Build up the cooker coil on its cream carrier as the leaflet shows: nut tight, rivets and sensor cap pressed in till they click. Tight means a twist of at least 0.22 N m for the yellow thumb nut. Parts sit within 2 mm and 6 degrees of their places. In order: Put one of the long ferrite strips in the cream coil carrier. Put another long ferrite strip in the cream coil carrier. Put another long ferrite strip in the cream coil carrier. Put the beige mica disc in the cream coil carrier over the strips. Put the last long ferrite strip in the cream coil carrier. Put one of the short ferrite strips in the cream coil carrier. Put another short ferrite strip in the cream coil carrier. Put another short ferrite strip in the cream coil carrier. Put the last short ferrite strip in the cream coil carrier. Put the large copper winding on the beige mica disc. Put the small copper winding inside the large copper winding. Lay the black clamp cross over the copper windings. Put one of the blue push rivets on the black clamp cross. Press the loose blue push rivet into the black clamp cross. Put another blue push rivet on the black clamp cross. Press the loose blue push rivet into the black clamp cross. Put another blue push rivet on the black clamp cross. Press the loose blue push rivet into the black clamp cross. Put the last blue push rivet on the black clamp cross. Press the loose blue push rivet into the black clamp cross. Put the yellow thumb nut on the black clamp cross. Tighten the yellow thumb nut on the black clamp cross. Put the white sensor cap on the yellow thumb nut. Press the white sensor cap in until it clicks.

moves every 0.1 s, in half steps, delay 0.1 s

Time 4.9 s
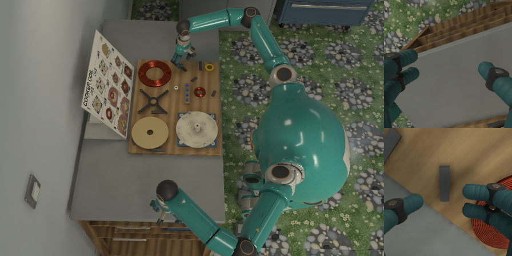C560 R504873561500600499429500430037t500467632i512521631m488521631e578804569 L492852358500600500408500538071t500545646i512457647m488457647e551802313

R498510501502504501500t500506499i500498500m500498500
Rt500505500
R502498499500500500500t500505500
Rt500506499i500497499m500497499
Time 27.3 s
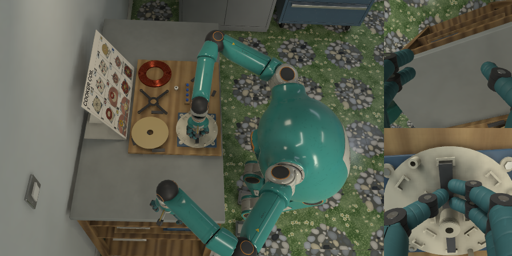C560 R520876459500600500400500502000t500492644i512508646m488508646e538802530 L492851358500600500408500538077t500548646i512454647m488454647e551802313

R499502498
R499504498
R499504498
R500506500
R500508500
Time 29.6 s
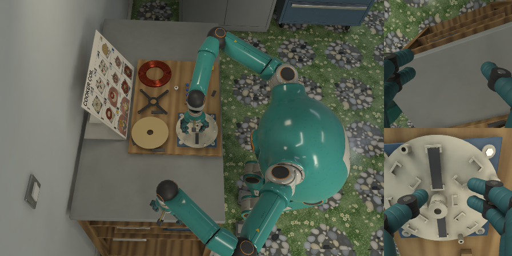C560 R515869463500600500400500501046t500468645i512531647m488531647e540799532 L492851358500600500408500538077t500548646i512454647m488454647e551802313

R414490577500500500500e517502530
R413496580
R411498580
R411502580
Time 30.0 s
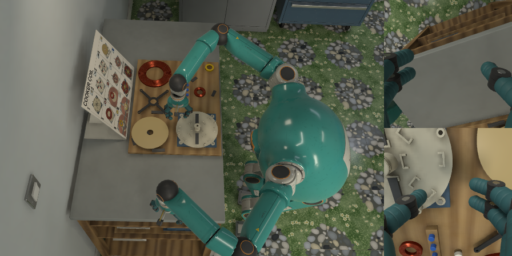C560 R496866481501600500400501502048t500467645i512532647m488532647e543800538 L492852358500600500408500538077t500548646i512454647m488454647e551801313

R412502578
R414504577501498504500
R418508574e484514480
R425514566e481514472
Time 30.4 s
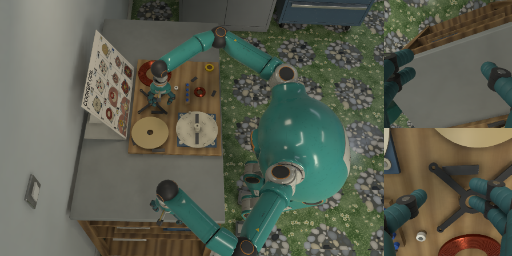C560 R478867499500600499400500501048t500467645i512532647m488532647e542804538 L492851358500600500408500538077t500548646i512454647m488454647e551801313

R448522544
R474532524
R488522510
hold
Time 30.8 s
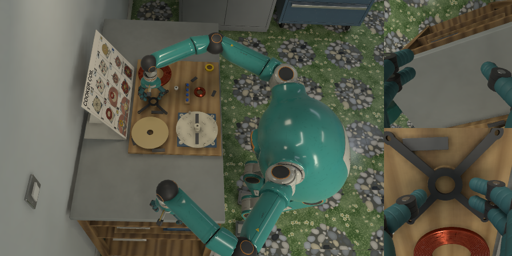C560 R468872507500600499400500501048t500467645i512532647m488532647e538808533 L492852358500600500408500538077t500548646i512454647m488454647e551801313

hold
hold
R504510499
R508520500502502499500
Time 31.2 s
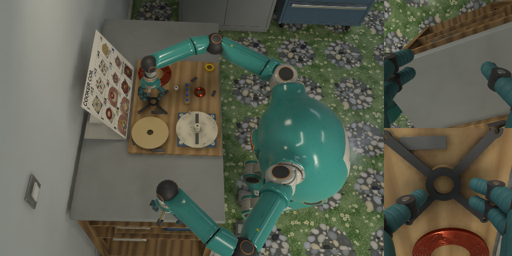C560 R468873507500600500400500501048t500467645i512532647m488532647e538809533 L492851358500600500408500538077t500548646i512454647m488454647e551801313

R506526500
R502526499
R499516498
hold
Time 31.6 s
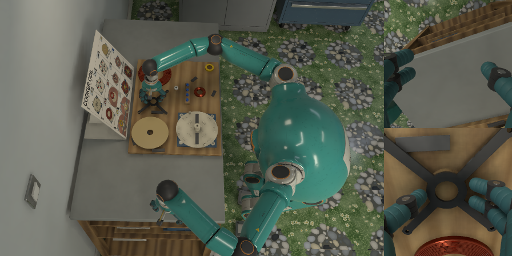C560 R469878507500600501400500502048t500467645i512532647m488532647e538811534 L492851358500600500408500538077t500548646i512454647m488454647e551801313

R500500500
hold
Rt500504500i500496500m500496500
Rt500505500i500495500m500495500
Ri500495500
Rt500505500i500495500m500495500
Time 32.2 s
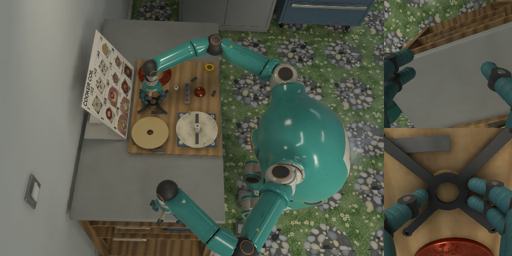C560 R469878507500600501400500502043t500469645i512530647m488530647e538811534 L492851358500600500408500538077t500548646i512454647m488454647e551801313

Rt500501500i500499500m500499500
Rt500505499i500496499m500497499
Rm500496499
Rt500506499i500495499m500495499
hold
Rt500505499i500496499
Rt500505499i500496499m500496499
Rt500505499i500495499m500495499
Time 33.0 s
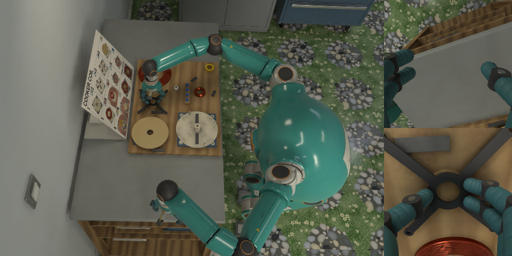C560 R469878507500600501400500502034t500474645i512525646m488526646e538811534 L492851358500600500408500538077t500548646i512454647m488454647e551801313

Rt500505499i500495499
Rt500505499i500495499m500495499
R500500500i500494499m500495499
Rt500507498m500494499
R500498500i500493499m500493499
R500496500500498500500i500493498
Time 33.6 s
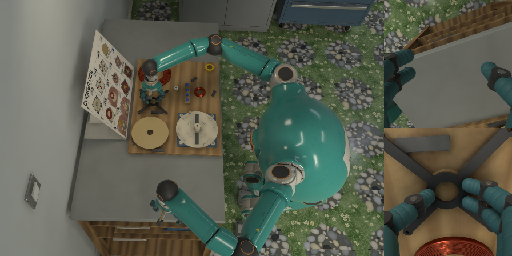C560 R469878507500600501400500502030t500476645i512524646m488524646e538811534 L492852358500600500408500538077t500548646i512454647m488454647e551801313

R500496500500484500500
R500498500500470500500
R500500500500466500500
R499500498498466501500
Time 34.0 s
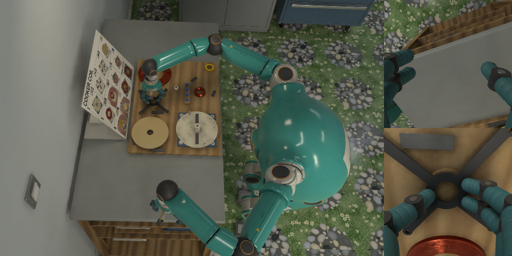C560 R469877507500600501401500490030t500476645i512523646m488523646e538811534 L492851358500600500408500538077t500548646i512454647m488454647e551801313

R499500498498478501500
hold
hold
Rm500494498
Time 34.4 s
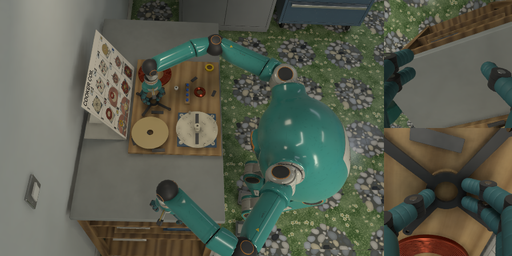C560 R469877507500600500403500474030t500476645i512523646m488523646e539812534 L492851358500600500408500538077t500548646i512454647m488454647e551801313

Rt500505499i500497499m500497499
Rt500498500i500502500m500502500
Rt500493500i500506500m500506500
Ri500507500m500507500
hold
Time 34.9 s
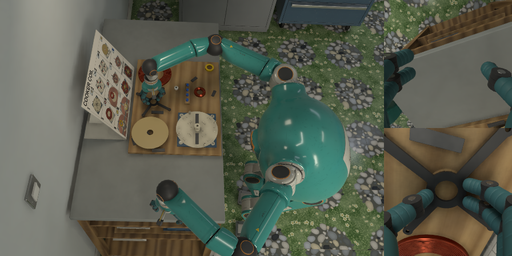C560 R469877507500600500403500474036t500473645i512526646m488526646e539812534 L492851358500600500408500538077t500548646i512454647m488454647e551801313

hold
Ri500501500m500501500
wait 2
R500498500
R500494500
R500490500
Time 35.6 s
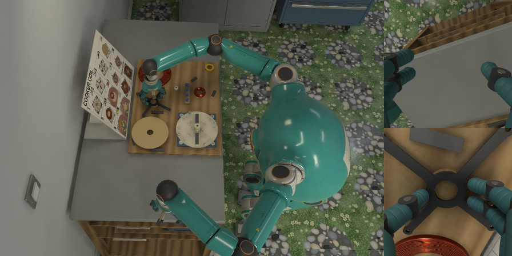C560 R469877507500600500403500474044t500469645i512530646m488530646e539812534 L492851358500600500408500538077t500548646i512454647m488454647e551801313

R500480500
R500474500e501478498
R500482500e501482498
Re499494498
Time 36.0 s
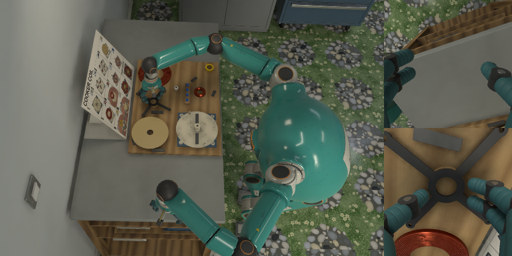C560 R469873507500600500403500474044t500469645i512530646m488530646e539809534 L492851358500600500408500538077t500548646i512454647m488454647e551801313

hold
hold
R504500491500472500500t500503500i500496500m500496500
R507500481501442502500t500511500i500489500m500488500
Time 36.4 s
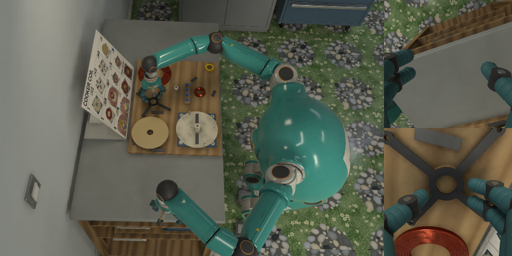C560 R469872507500600500403500474044t500469645i512530646m488530646e539808534 L492851358500600500408500538077t500548646i512454647m488454647e551801313

R509500474501432502500i500489500
R512500471500432500500t500502500i500498500m500498500
R515500464500434500500t500512496i500490497m500491497
R514500463500434500500t500501500i500499500m500498500
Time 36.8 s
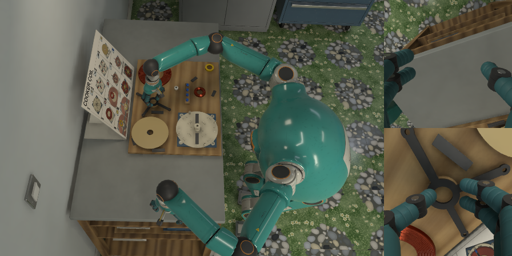C560 R471872502500600500426500432025t500478645i512521646m488521647e539809534 L492851358500600500408500538077t500548646i512454647m488454647e551801313

R513502465500432500500t500512496i500490497m500489497e496500493
R511506472500432500500t500498502i500501501m500500501e496500493
R508510483500432500500t500506499i500495499m500496499e499504498
R503514495500438500500t500495503i500503502m500504502e500508500
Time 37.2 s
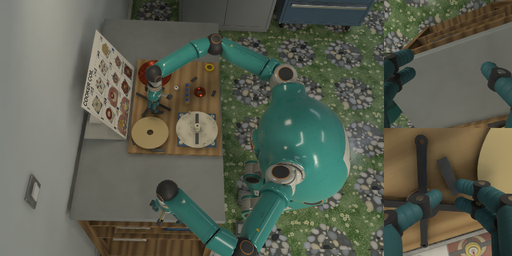C560 R474873494500600500470500405012t500486643i512515645m488514645e538810533 L492852358500600500408500538077t500548646i512454647m488454647e551801313

R500512500500462500500e498508499
Re500502500
hold
R500500500
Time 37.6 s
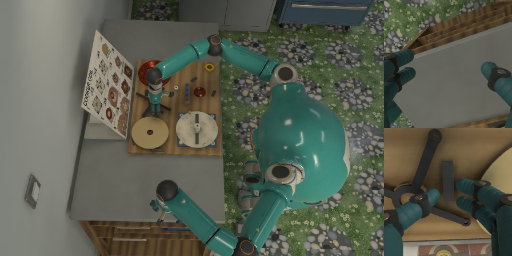C560 R474875494500600500499500400019t500481645i512517646m488517647e538811533 L492852358500600500408500538077t500548646i512454647m488454647e551801313

R500502500t500503500i500497500m500497500
R502506499t500506498i500496499m500496499
R504510501t500503500i500497500m500497500
R505512503t500507498i500495499m500495499
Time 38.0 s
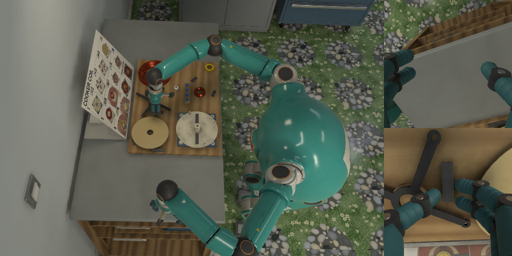C560 R474876494500600500499500400014t500484645i512515646m488515646e538811533 L492851358500600500408500538077t500548646i512454647m488454647e551801313

R504512501498502499500t500499500i500501500m500501500
R502518499t500498501i500501501m500501501
R500522500500500500500i500502501m500502501
R500516500
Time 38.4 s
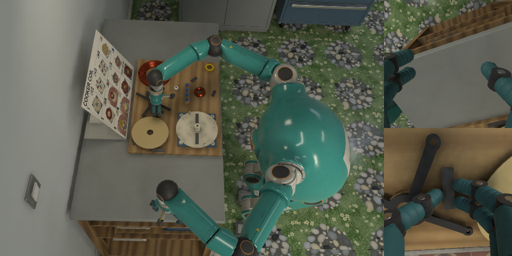C560 R475879494500600499498499400013t500485645i512515646m488515647e538813534 L492851358500600500408500538077t500548646i512454647m488454647e551801313

hold
hold
Rt500505500i500495500m500494500
hold
Ri500494500
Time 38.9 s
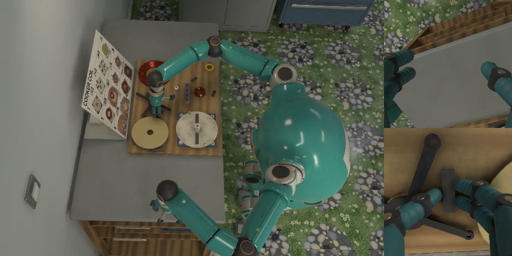C560 R475880494500600500498500400013t500484646i512515647m488515647e538814533 L492851358500600500408500538077t500548646i512454647m488454647e551801313

Rt500501499i500494499m500498499
Rt500504498i500497498m500496498
R500504500t500507497i500496498m500494498
Ri500497498m500495498
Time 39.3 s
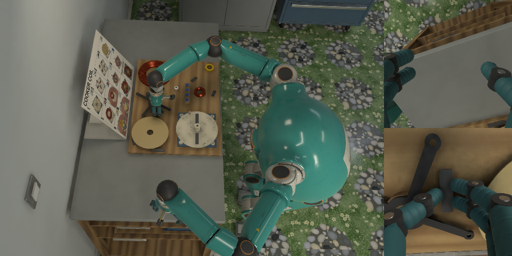C560 R475880494500600500498500400008t500486646i512511647m488511647e538814533 L492852358500600500408500538077t500548646i512454647m488454647e551801313

Rm500496499
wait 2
R500502500
R500500500
hold
R500500500
R501500502i500498500m500496499
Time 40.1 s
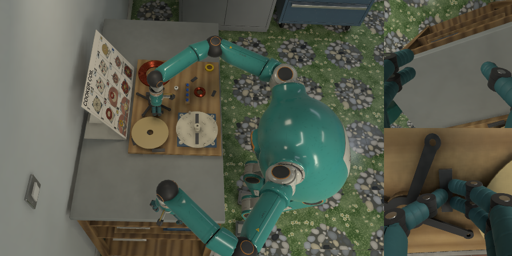C560 R475880494500600500498500400000t500491644i512508645m488509647e538814533 L492851358500600500408500538077t500548646i512454647m488454647e551801313

R501498502
R500490500
R500482500t500503499i500498499m500497498
R500476500t500504499i500498499m500497498
R501472498t500505498i500497498m500496498
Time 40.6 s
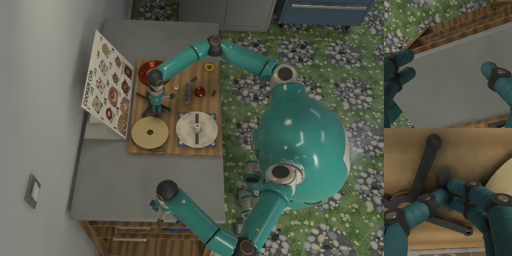C560 R475878494500600500498500400000t500491644i512508646m488507646e538813534 L492851358500600500408500538077t500548646i512454647m488454647e551801313

R514460490
R529448479e509468510
R555456461500498500500i500497499e515464516
R581474443e513472515
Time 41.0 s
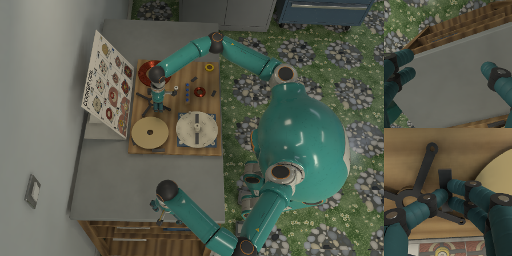C560 R478869492500600500498500400000t500491644i512507645m488507646e539808535 L492852358500600500408500538077t500548646i512454647m488454647e551801313

R592488436e513482515
R592500436499500498500e506488507
R585514440
R575528449499498498500
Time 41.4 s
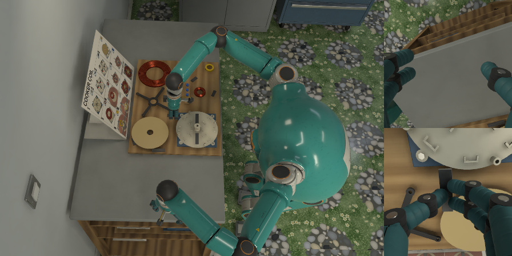C560 R496866478499600500499500400000t500491644i512508645m488507646e542803538 L492851358500600500408500538077t500548646i512454647m488454647e551801313

R545536468499498498500
R519542486
R507528496
hold
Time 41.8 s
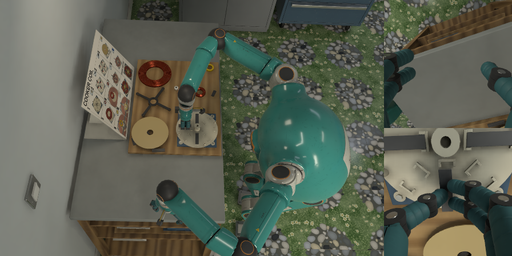C560 R507874470500600500500500400000t500491644i512508645m488507646e541806537 L492851358500600500408500538077t500548646i512454647m488454647e551802313

hold
hold
R500502500
R500506500
R502506499500502500500
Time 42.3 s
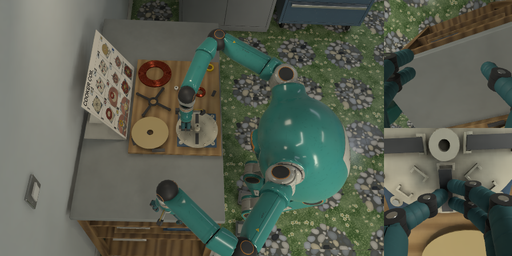C560 R507875470500600500500500400000t500491644i512508645m488507646e541807537 L492851358500600500408500538077t500548646i512454647m488454647e551802313

R502506499
R500506500
R500508500
R500508500
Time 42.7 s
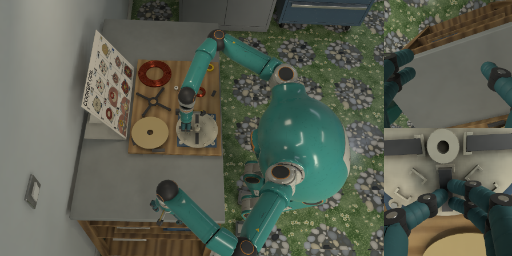C560 R508876470500600500499500400000t500491644i512508645m488507646e541807537 L492851358500600500408500538077t500548646i512454647m488454647e551802313

hold
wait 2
Rt500504498i500498499m500497498
Rt500499500i500501500m500501500
Rt500495501i500505501m500505501
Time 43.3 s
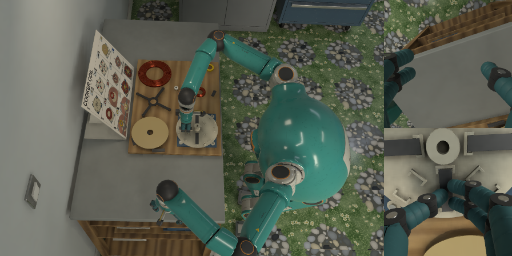C560 R508877470500600500499500400000t500492644i512508645m488507646e541808537 L492851358500600500408500538077t500548646i512454647m488454647e551802313

Rt500493501i500507501m500507501
hold
Rt500496501
hold
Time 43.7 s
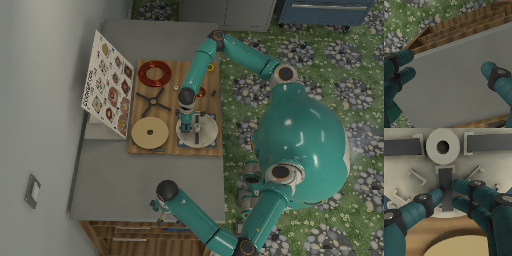C560 R508877470500600500499500400010t500486645i512513646m488513647e541808537 L492851358500600500408500538077t500548646i512454647m488454647e551802313

hold
R500488500t500496500i500504500m500504500 L497506526500496500500
R499474502 L493512556500490500500
R494458521500502500500t500497500i500503500 L488516587500488500500
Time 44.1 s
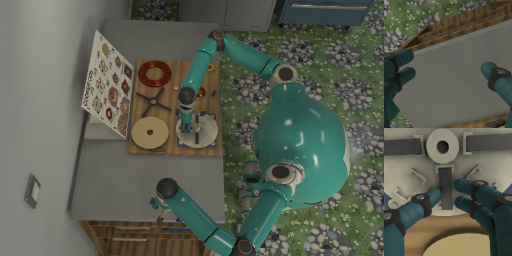C560 R508875470500600500499500400016t500483645i512516646m488516647e541808537 L491852362500600500407500536077t500548646i512454647m488454647e549802313

R486448546500506500500e525468530 L485520606501488502500
R477450578500508500500e535470542 L487524618501490502500
R471460600500508500500e545482554 L486524623500490500500
R468470611500506500500e547492555 L484526623500488500500
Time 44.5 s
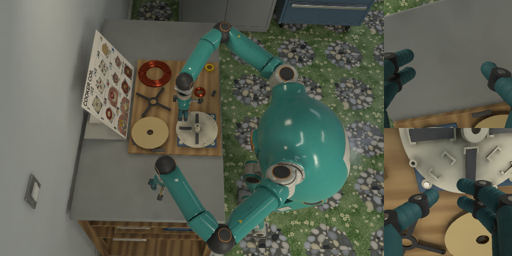C560 R504865483500600500495500400020t500481645i512518646m488518647e546802543 L489857386499600500404499528077t500548646i512454647m488454647e535806324

R465474616500506500500e545492547 L484524623501488502500
R467478610500508500500 L485524621501490502500
R470480598502508499500 L485526621501490502500
R477484578502508501500 L483526622502490501500
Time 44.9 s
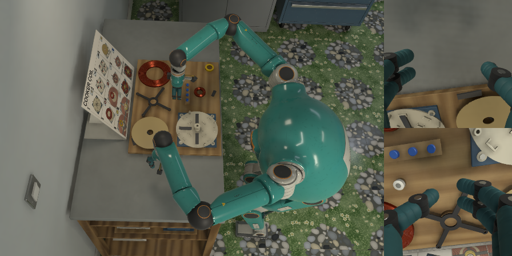C560 R497859510501600499489499401020t500481645i512518646m488518647e557800555 L485863417499600499402499519077t500548646i512454647m488454647e518812350

R483490557502508501500 L483524622502488501500e466510610
R490494530 L486524623501488502500
R498498509 L485524621501490502500
R500500500500500500500 L484524617501490502500
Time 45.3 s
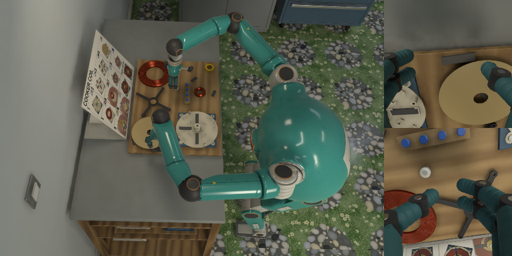C560 R494857518500600500485500401020t500481645i512518646m488518647e559800556 L482868441499600500401499511077t500548646i512454647m488454647e513814369

L486522608501490502500
L489518584501488502500
L492514557501490502500
L496508528502494501500
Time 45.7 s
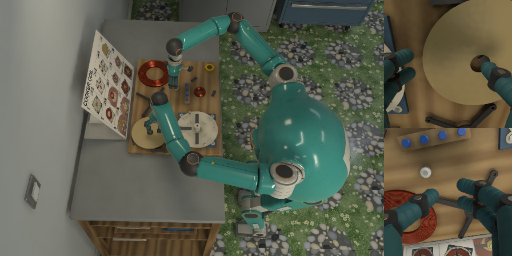C560 R494857518500600500485500401020t500481645i512518646m488518647e559800556 L479873463498600499400498502077t500548646i512454647m488454647e514817397

hold
hold
hold
L501512498
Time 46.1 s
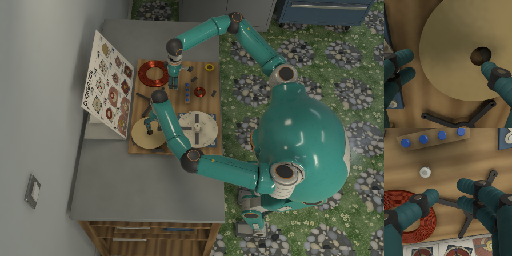C560 R494857518500600500485500401020t500481645i512518646m488518647e559800556 L479873464498600500400498501077t500548646i512454647m488454647e514817397

L502526493
L502526493
L501520498
L500516500
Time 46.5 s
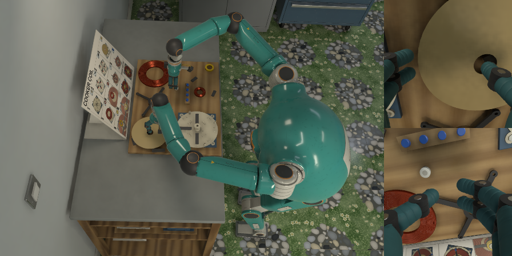C560 R494857518500600500485500401020t500481645i512518646m488518647e559800556 L479878463498600500400498501077t500548646i512454647m488454647e514819396

L500514500
L500508500
hold
hold
